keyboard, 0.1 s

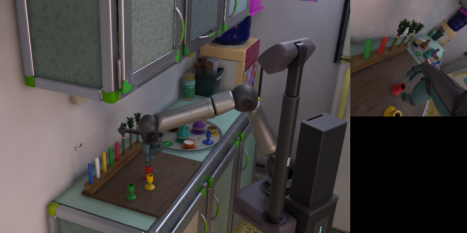R -83 878 1518, 0 100 0, 6 0 100, 39, tips 15 20 124, 24 73 125, 6 74 125, -10 40 66, -21 39 59. Base. Camera 976, 1 41 91, 100 -3 0

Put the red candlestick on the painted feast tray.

> f5 x1
